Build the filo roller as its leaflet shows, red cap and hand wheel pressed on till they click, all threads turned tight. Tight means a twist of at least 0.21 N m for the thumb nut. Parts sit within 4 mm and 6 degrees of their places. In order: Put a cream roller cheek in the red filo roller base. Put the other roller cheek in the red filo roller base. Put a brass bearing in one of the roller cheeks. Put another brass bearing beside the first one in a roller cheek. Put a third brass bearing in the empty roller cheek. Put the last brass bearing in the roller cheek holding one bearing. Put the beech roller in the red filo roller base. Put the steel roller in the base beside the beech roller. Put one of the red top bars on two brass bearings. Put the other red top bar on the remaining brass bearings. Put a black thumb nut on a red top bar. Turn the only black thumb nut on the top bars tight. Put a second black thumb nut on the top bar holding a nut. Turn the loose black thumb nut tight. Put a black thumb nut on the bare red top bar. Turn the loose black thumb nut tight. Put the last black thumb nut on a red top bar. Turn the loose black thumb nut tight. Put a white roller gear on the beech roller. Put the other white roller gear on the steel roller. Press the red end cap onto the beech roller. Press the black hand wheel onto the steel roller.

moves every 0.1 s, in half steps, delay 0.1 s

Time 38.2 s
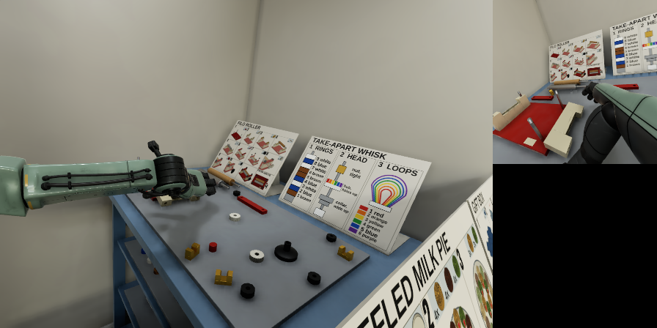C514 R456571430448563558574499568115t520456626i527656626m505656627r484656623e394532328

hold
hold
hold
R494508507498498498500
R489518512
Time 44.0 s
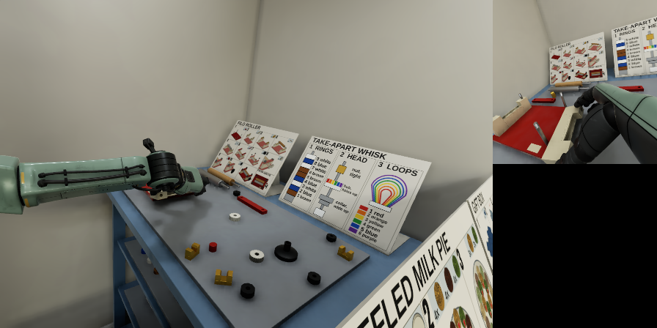C514 R453568435451565559573493568104t520499649i528609652m505636641r484626645e392533328

R511464506519464459500t500514503i500493498m500491506r500497500
R513482505520462457500t499492498i500515497m500503501r500496500
R510492502515474470500t499490498i500512498m500502503r500494500
R504498501506490489500t500485497i500508499m500500503r500494500
Rt500496498m500496503r500494500
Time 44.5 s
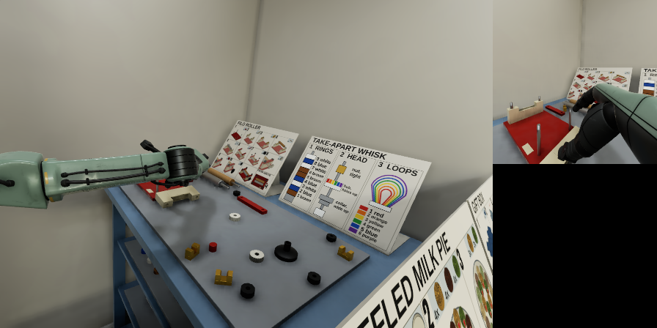C514 R456559436459571556542460581101t519504650i527611650m505636644r484620645e400531331

R498500500t500502499i500497499m500494503r500494500
R500500500500500500500i500497500m500494503r500494500
Rt500505500i500496500m500495503r500494501
Rt500506500i500494500m500495502r500494501
Rt500506500i500496500m500495501r500494500
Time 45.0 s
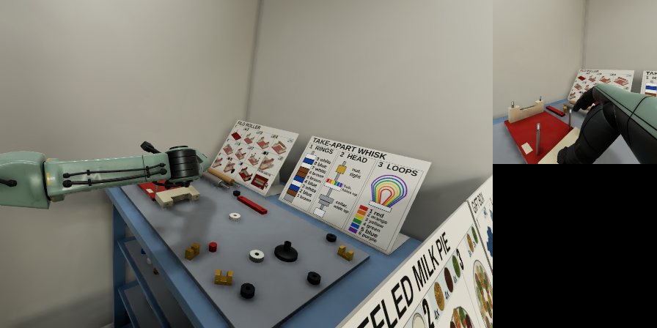C514 R456559436459571557541459582094t519504648i527606650m505628649r484612645e400531331

Rt500505500i500496500m500495500
Rt500505500i500495500m500495500r500496500
Rm500495500r500495500
Rt500504500i500495500m500495500r500495500
Rt500504500i500495500m500495500r500495500
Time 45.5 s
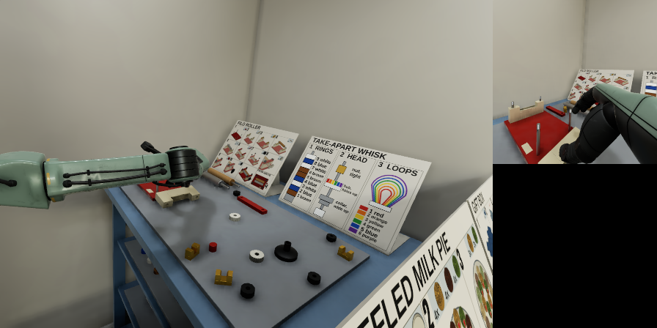C514 R456559436459571557541459581078t519512648i527598650m505620650r484604645e400531331

Rt500504500i500495500m500495500r500495500
Ri500495500m500495500r500495500
Rt500503500i500495500m500495500r500495500
Rt500503500i500495500m500495500r500495500
Ri500495500m500495500r500495500
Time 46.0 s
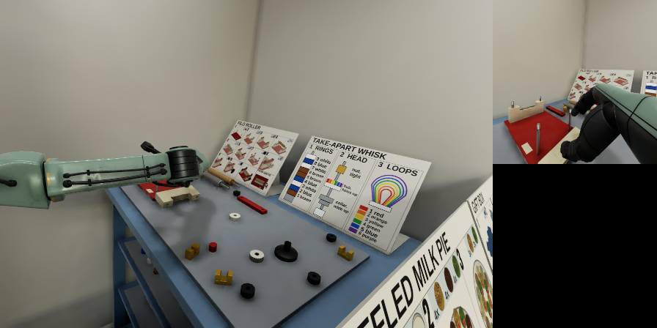C514 R456559436459571557541459581065t520517648i527591650m505612650r484596645e400531331

Rt500503500i500495500m500495500r500495500
Rt500503500i500495500m500495500r500495500
Rt500503500i500495500m500495500r500495500
Rt500503500i500495500m500495500r500495500
Rt500503500i500495500m500495500r500495500
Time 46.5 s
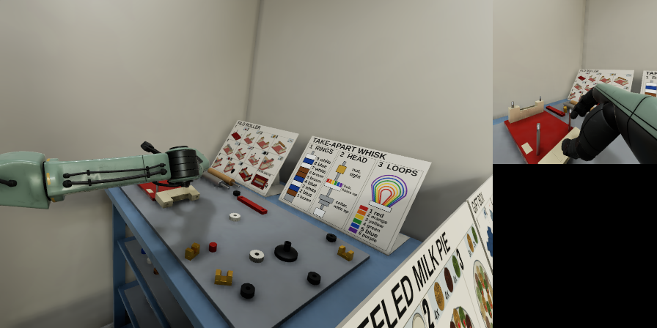C514 R456559436459571557541459581053t520521648i527583650m505604650r484588645e400531331

Rt500503500i500495500m500495500r500495500
Rt500503500i500495500m500495500r500495500
Rt500503500i500495500m500495500r500495500
Rt500504500i500495500m500495500r500495500
Rt500504500i500494500m500495500r500495500
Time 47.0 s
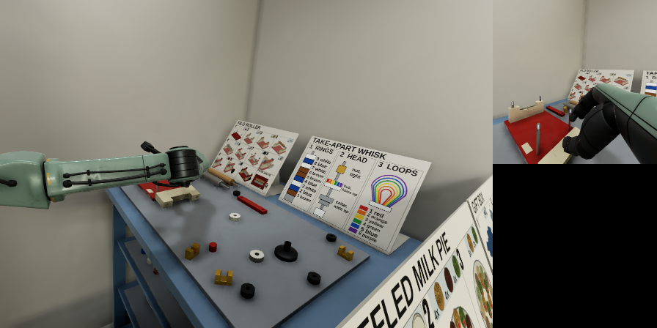C514 R456559436459571557541459581041t520526648i527575650m505597650r484580645e400531331

Rt500504500i501494500m500495500r500495500
Rt500504500i501494500m500495500r500495500
Rt500504500i500494500m500495500r500495500
Rt500504500i500494500m500495500r500495500
Rt500504500m500495500r500495500
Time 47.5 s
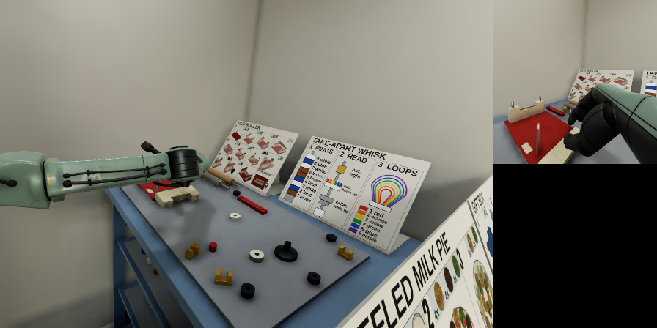C514 R456559436459571557541459581027t520531649i528566650m505589650r484572645e400531331

Rt500504500m500495500r500495500
Rt500505500m500495500r500495500
Rt500505500m500495500r500495500
Rt500505500m500495500
Rt500505500m500495500
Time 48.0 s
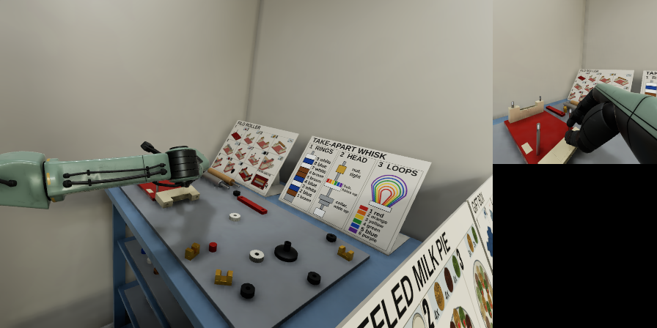C514 R456559436459571557541459581015t520538649i528562650m505581650r484565646e400531331

Rt500505500m500495500
Rt499505500m500495500
Rt499505500m500495500
Rt500505500m500495500
Rt500503500i500501500m500496500
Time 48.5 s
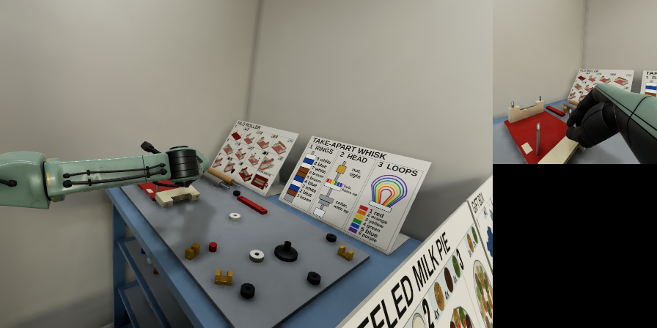C514 R456559436459571557541459581003t519545649i528562650m506573650r484563645e400531331

Rt500491502i500514503m500492495r500497498
Rt500475503i498532504m501481475r502485484
Rt500454501i497551500m502481455r503479459
Rt500452498i495547496m502492451r503487448
Rt500464496i493530494m501500469r500501454
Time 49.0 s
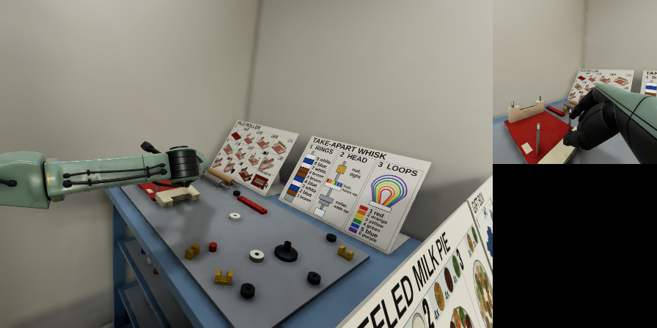C514 R456559436459571557541459581030t519523652i526594654m507551624r486546626e400531331

Ri495513496
Rt500493498m500501495
Rr500502498
Rr500501499
Rm500500499
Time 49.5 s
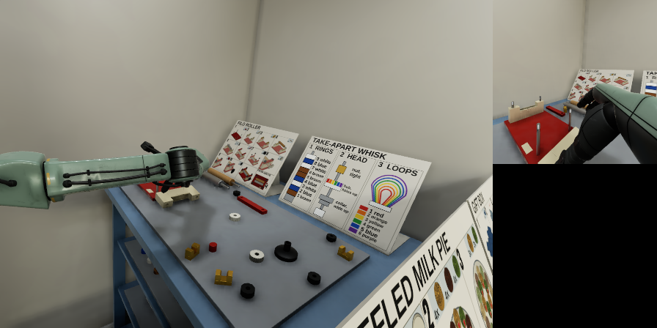C514 R456559436459571557541459581082t519487647i520625648m508552590r486548580e400531331

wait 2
R509506504496504507500t500505501i500494501
R523516509491510514500t500509501i500491501
R538526514487516524500t500511501i500489501
R551532517483520531500t500511500i500490500
R555536518481522533500t500511500i500490500
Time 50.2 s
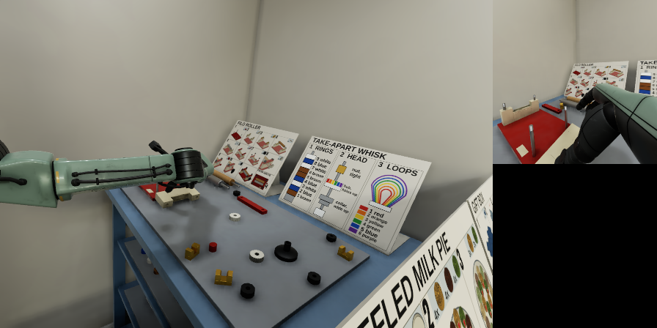C514 R461562438455570555551469580069t520496649i520615650m508552590r486548580e403530334

R551534517481522531500t500511500i500489500
R538526512485518523500t500511500i500489500
R525516508489512514500t500511500i500489500
R511508505492508507500t500511500i500489500
Rt500510500i500495500
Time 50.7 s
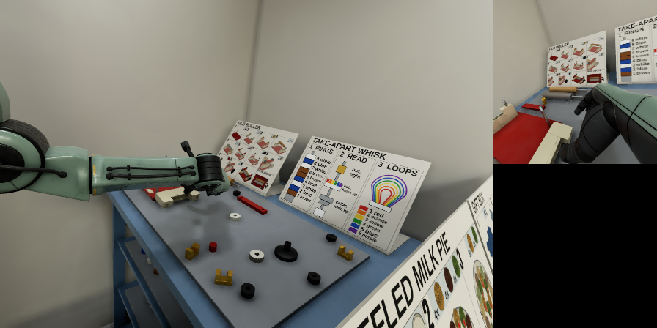C514 R472570442446565554568496573044t519513649i520598650m508552590r486548580e414527340

R500500500500500498500t500502500i500496500
Rt500502500i500497500
hold
R500498500t501510499i501490499m500500497r500500498
R498500500t500502500i499499500m500501500r501500500
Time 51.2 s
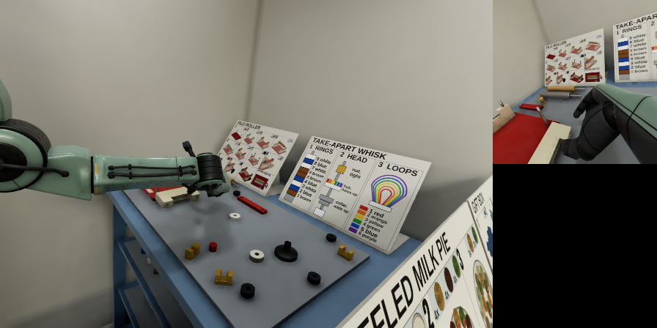C514 R473571442446565554569497572032t519520649i520590650m508552590r486548580e414527341

R495510505t500506499i500494499m500500499r500500499
R490520510t499497501i499504501m500500502r500500501
R486526515t500497500
R484530517500500502500
R484528515i500501500
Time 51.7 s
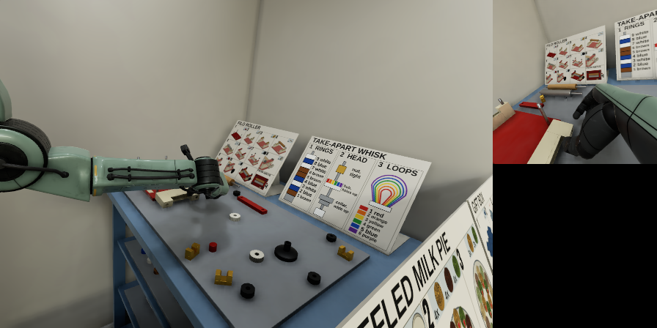C514 R471574444446565554569497572027t519524649i520589650m508552589r487548579e413527341

R488522510
R495510505
R498502502
hold
hold
Rt500502500i500498500
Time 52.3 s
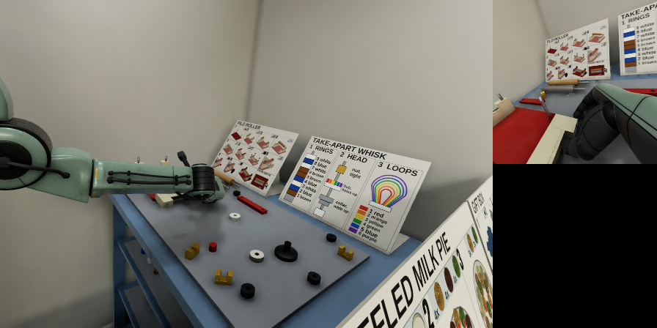C514 R468579446446565554569498572030t519522648i520590650m508552590r487548580e413526342

Rt500505500i500495500
Ri500495500
Rt500504500i500495500
Rt500503500i500494500
Rt500503500i500494500
Rt500503500i501494500
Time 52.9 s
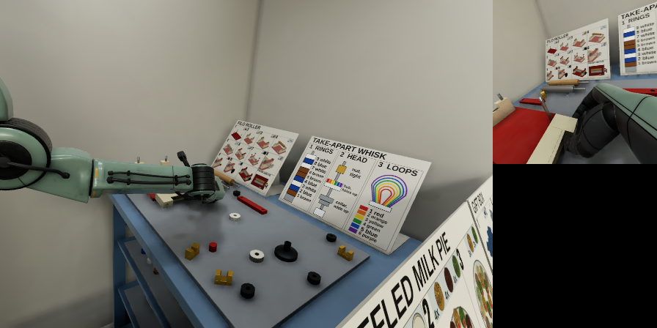C514 R468579446446565554569498572020t520528648i520582650m508552590r487548580e413526342

Rt500503500i501494500
Rt500503500i500500499
R500500500t500505499i501493498
Rt501520495i503479493m500500497r500500497
Rt503533489i506466487m500499496r500500496
Rt504537486i507463484
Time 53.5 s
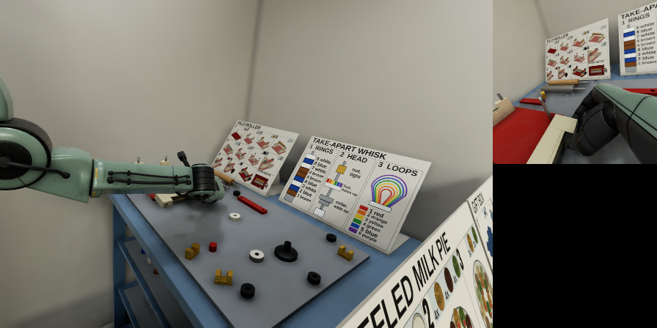C514 R468579446446565553569498572014t520531648i521577650m508552588r487548578e413526342

Rt504537486m500500496r500500497
Rm500500496r500500497
Rt504537486m500500496r500500497
Rm500500496r500501497
R500498500m500500496r500501497
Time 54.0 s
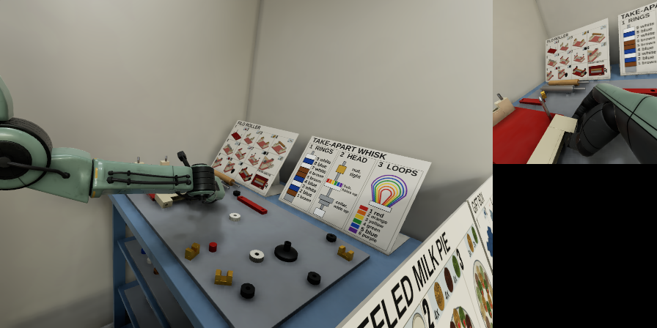C514 R468579446446565553569498572013t520532648i521577649m508552582r487548573e413526342

R502488498
R505476495m500500497r500501497
R506466493
R506464493t507537486m500501498r500501498
R506466493
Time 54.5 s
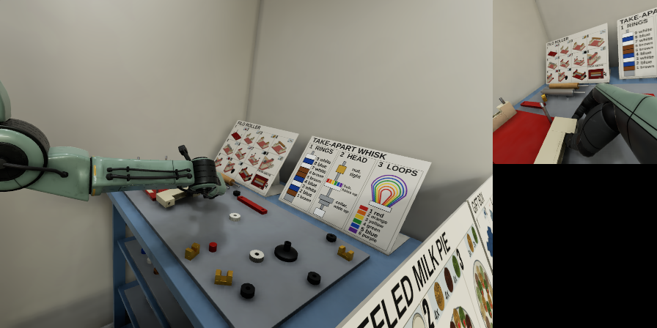C514 R469573445446565554569497572013t517532648i521576649m508552577r487550568e412527341

R503474495m500502499r500501499
R503486497
hold
R500498500
hold
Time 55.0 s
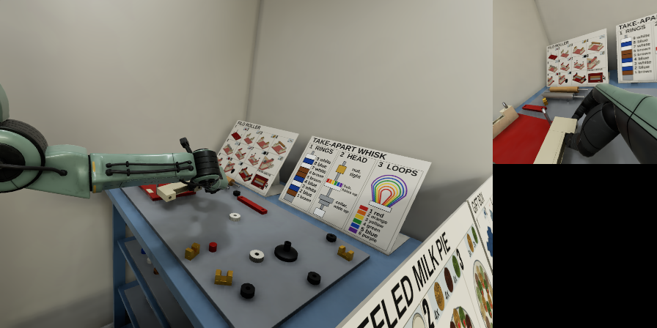C514 R470569444446565554569498572014t517532648i521576649m508554576r487551568e412527341

R500498500498500500500
R500496498490500492500t509537486i507465485
R500492498481502484500
R498490498472506478500
R498488498467508474500
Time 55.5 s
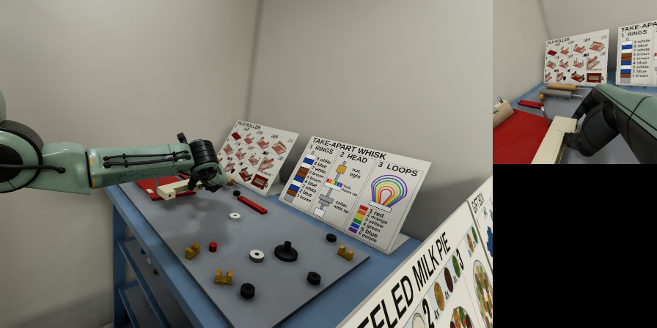C514 R470569444453575547570499572014t519532648i521576649m508554576r487551568e411527341

R501488496464508470500
R501490496462506469500
R501492496462506469500
R500492498462506467500
R498494498462508467500
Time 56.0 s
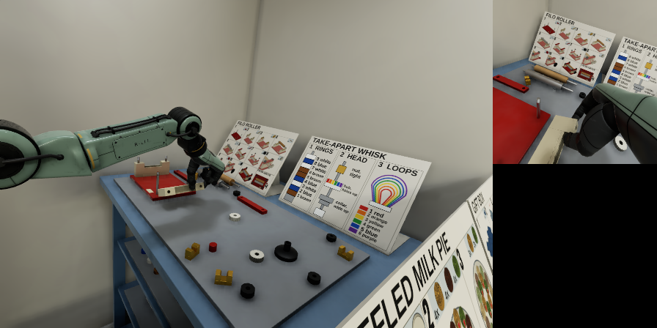C514 R472567441481596520575502566014t520532648i521576649m508554576r487551568e406528344

R498496498460508469500
R500498498460506469500
R500500500460506469500
R500502498460508469500
R500502500462508467500
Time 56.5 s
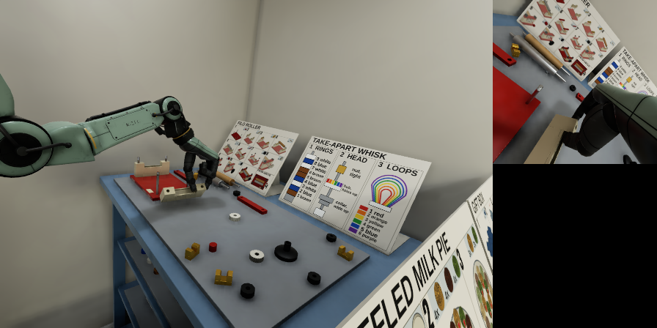C514 R474567439514597481581500559014t522532649i521576649m508554576r487551568e402526355

R500504498462506467500
R500506498460506469500
R500508498461506471500
R500508498465506472500t502538485
R500506498470506477500
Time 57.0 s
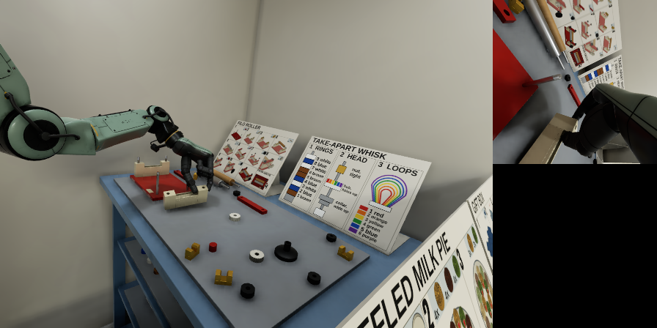C514 R475567437536579451584496554014t523532648i521576649m508554576r487551568e400522364

R500504498477504483500
R500502498488502489500
hold
Rt502537486
hold
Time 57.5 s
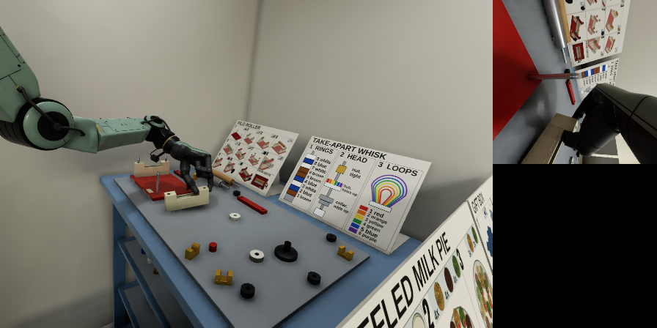C514 R475567436543567440585493553014t522533648i521577650m508554576r487551568e400519371

hold
hold
R500508502492500500500
R501512504485500503500t501537486
R501514506483500502500
R501514506485500503500
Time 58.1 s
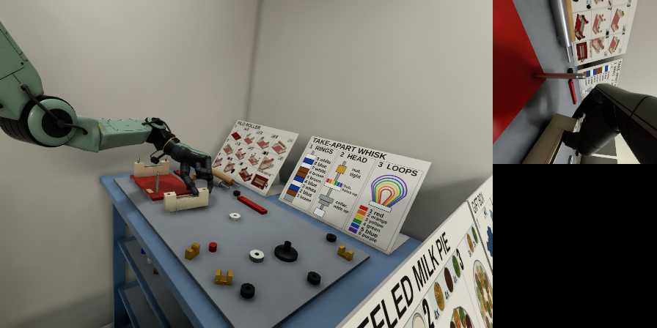C514 R475569436542564436585497553014t522533648i521577650m508554576r487551568e401517374

R501512506487500503500
R501508504489500504500
hold
R500502500
hold
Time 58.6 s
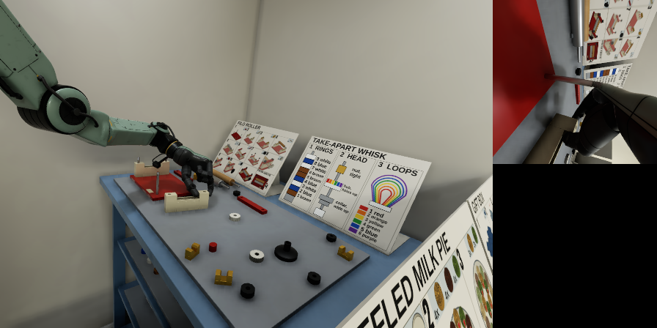C514 R476571437540557429585505552014t521533648i521577650m508554576r487551568e403512381

hold
Rt500519494i503481494
Rt500499500i500499500
R500502500498500500500i500501500
hold
Rt501500500
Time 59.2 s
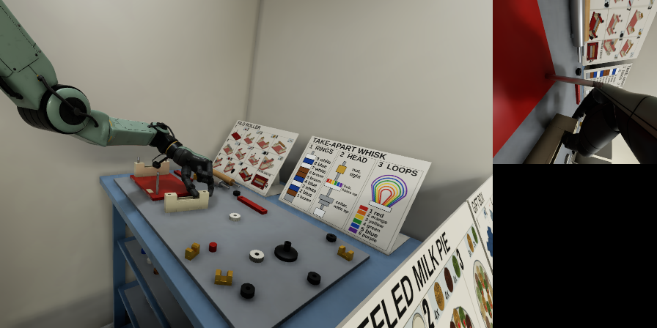C514 R476572437541557429585505552017t521530648i520579650m508554576r487551568e403512381

Rt500499500i500500499
Rt500496500i499504500m500500501r500500501
Rt499492500i499509500m500501504r500498506
Rt499493500i499509500m500498509r500499506
Rt499497500i500505500m500498509r500499506
Rm500498508r500499506
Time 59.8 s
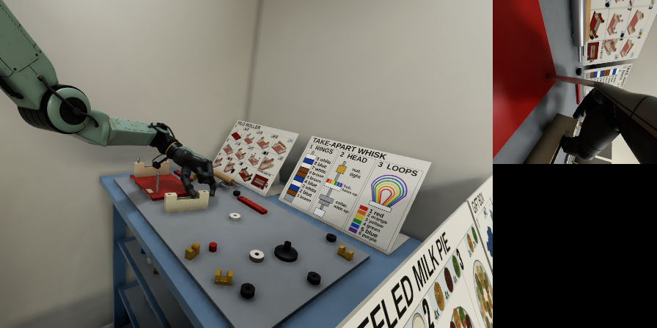C514 R476572437541557429585505552029t520523648i519588650m508553582r487550573e403511381

Rm500500505r500499505
Rr500499504
hold
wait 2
R500494502
R497484503
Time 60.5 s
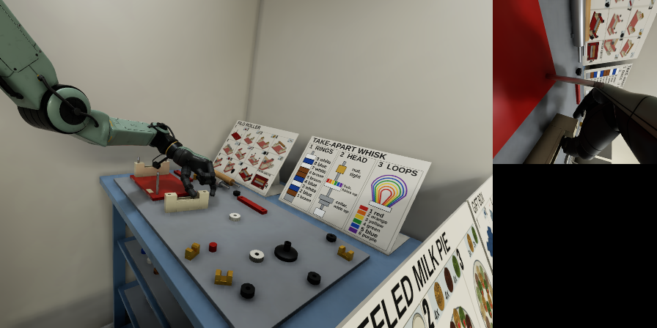C514 R476572437541557429585505552028t520523648i520589650m508552589r487548579e403511381

R494474507
R492464510
R493464513
R496472509
R497482505
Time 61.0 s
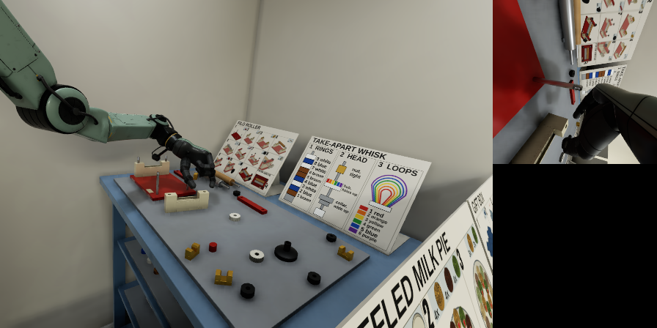C514 R474564440541557429585505553028t520523648i520589650m508552589r487548579e402511381

hold
R500498500
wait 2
Rt499499501i500502501m500500502
Rt499492502i501510502m499501511
Rt499479502i504523502m497517541
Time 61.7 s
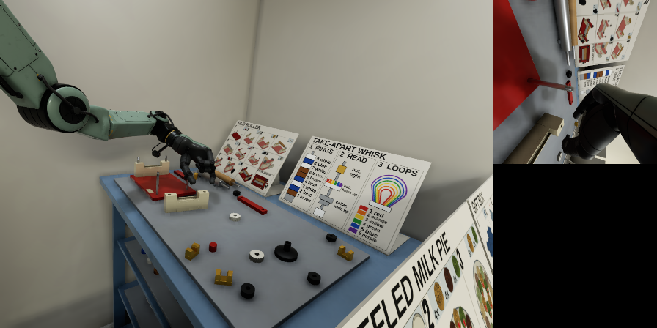C514 R474562440541557429585505552030t520522649i520590651m508552590r487548579e402511382

Rt500472499i509529499m498548555
Rt501473497i508522498m499562546
Ri507514497m502550519
Rm503531502
Rm502515499
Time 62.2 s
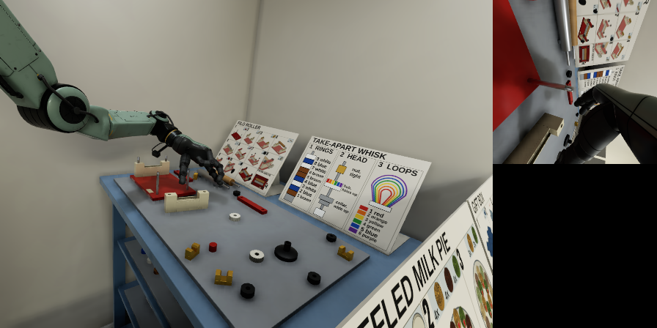C514 R474562440541557429585505552112t520488648i530624650m507615650r487548579e402511382

hold
hold
hold
R497500497502490509500t500507501i500497500m500496500
R493500492505480515500t500511501i500494500m500492500
R493498486506474520500t500513501i500491500m500489500
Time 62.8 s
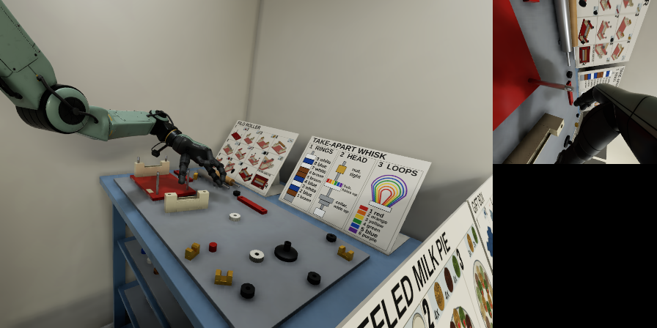C514 R473562440541559430583507555115t520489648i531622650m508625650r487548579e401513380

R493496484507470524500t499511500i500493499m500489500
R493498486509466524500t499511500i500493499m500489500
R491500484510460529500t500511499i500492499m500489500
R490500481509454533500t500511500i500490500m500489500
R490498479511452535500t500511500i500490500m500489500
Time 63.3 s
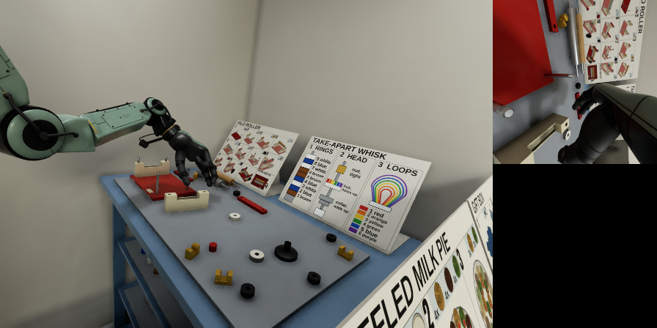C514 R471562437545573449559519579081t519508649i530608650m508608650r487548579e400523362

R492498480511454535500t500511500i500489500m500489500
R494498482511454535500t500510500i500489500m500489500
R494500482511454535500t500508500i500489500m500490500
R494500482510454537500t500501500i500495500m500495500
R494500482510454537500t500501500i500496500m500497500
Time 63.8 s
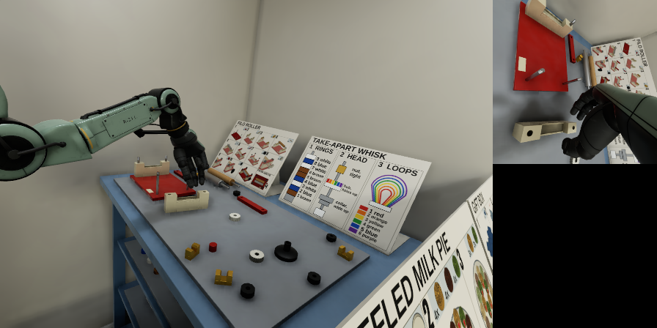C514 R468562434536590476511521597048t519524649i530591650m508590650r487548579e403527349

R496500483510454537500t500504499i500497499m500497499
R496502483510452539500t500499500i500499500m500499500
R498502483510452537500t500501500i500499500m500499500
R499502487508464530500t501511498i500494499m500495499r500500498
R498502491504476521500t500501500i500499500m500500501r500500501
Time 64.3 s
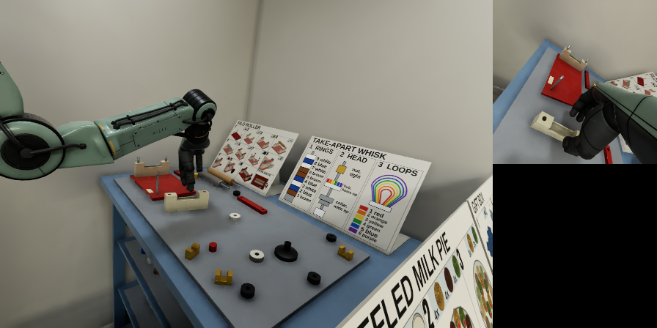C514 R465563430510599497461506592043t519525648i530587650m508587649r487548579e414524349

R499500496501488513500m500501501r500500501
Rm500503501
hold
hold
hold
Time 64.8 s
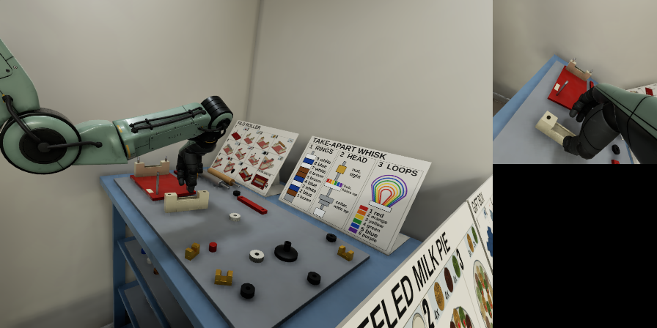C514 R465563429500600500451500587041t519526648i530586650m508587650r487548580e419522351

hold
R498502500
hold
R500502500
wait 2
R500514500
R500530500500498500500
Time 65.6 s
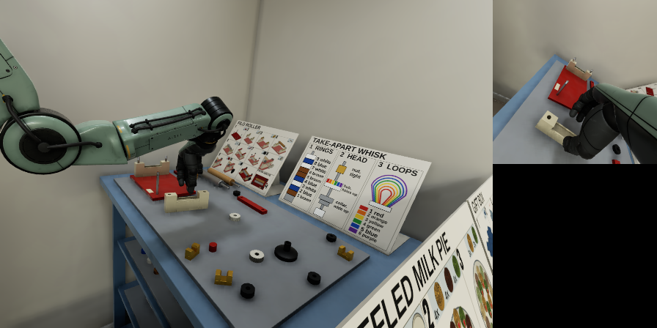C514 R465563429500600500451500587041t519526648i530586650m508587650r487548580e419522351

R500540500
R500542500
R500540500
R500530500
R500516500500500498500
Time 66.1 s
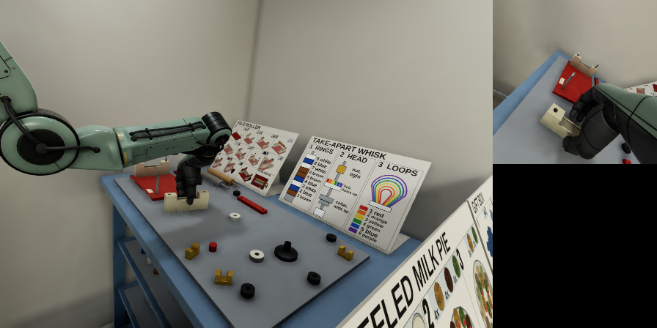C514 R465573429500600500450500587041t519526648i530586650m508587650r487548580e419522350

hold
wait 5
R500498500
hold
hold
hold
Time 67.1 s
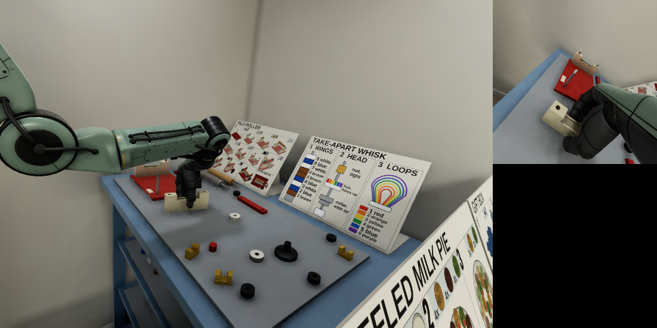C514 R465575429500600500450500587041t519526648i530586650m508587650r487548580e418523350

Rt500504500i500497500m500496500
Rt500505500i500496500m500494500
Rt500505500i500496500
Rt500504500i500496500m500494499
Rt500503500i500496500m500494500
Rt500503500i500496500m500495500
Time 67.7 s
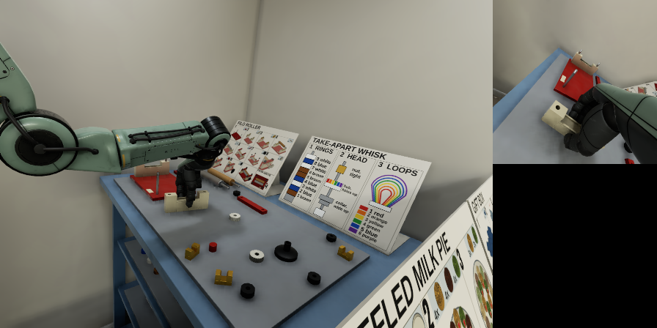C514 R465575429500600500450500587029t519532648i530581650m508579650r487548580e418523350

Rt500503500i500496500m500495500
Rt500504500i500496500m500499500
Rt500504500i500496500
Rt500499500i500496500m500501500
Rt500504499i500499500m500497499
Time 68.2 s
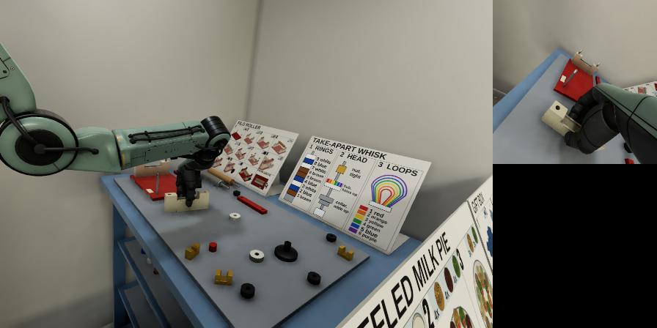C514 R465575429500600500450500587022t520535649i531576650m508576650r487548580e418523350

Rt501513496i499494498m500492497r500500497
Rt502523493i499491497m499488496r500500496
Rt503525492i498489496m499488495
Rr500500496
Ri498489496
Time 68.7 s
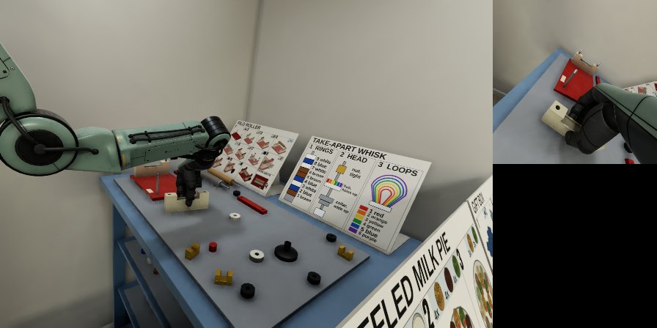C514 R465575429500600500450500587018t520537648i530574650m508574650r487548576e418523350

Rr500500497
Rt502524492r500501497
hold
R500490500r500501497
R500476500
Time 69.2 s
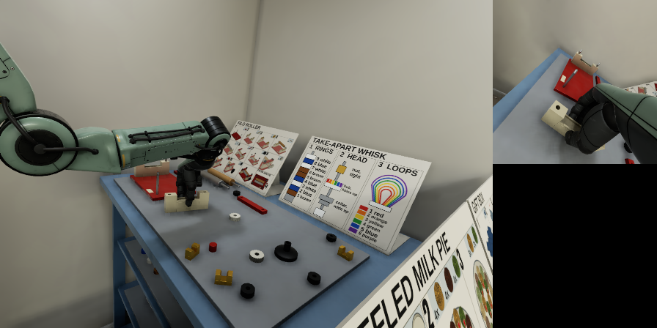C514 R465575429500600500450500587018t519537648i530574650m508574650r487549571e418523350

R498456502r500501497
R495434505
R483424523500494500500
R463426545500488500500r500501499
R449434563500486502500
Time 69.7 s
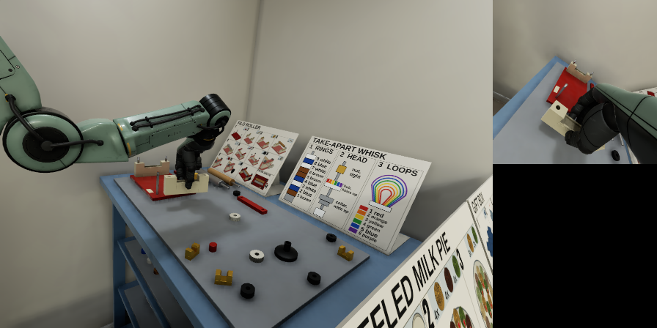C514 R462560432501600500447500585018t519537648i530574650m508574650r487551568e419522352

R445438572500484502500
R446450568498484500500
R450464561500486500500
R463488545502490502500
R482512525502494502500
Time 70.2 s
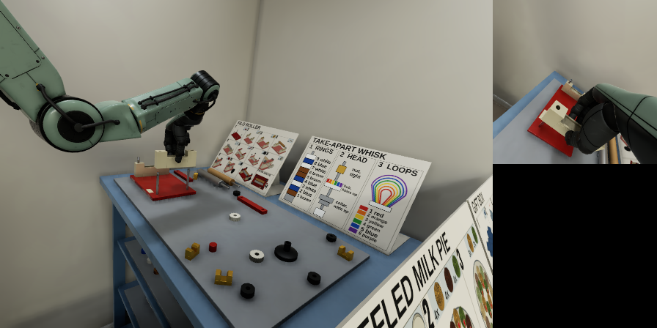C514 R447547450501600500436501577018t519537648i530574650m508574650r487551567e420516365

R494520507
R498510500
hold
R500498500
hold
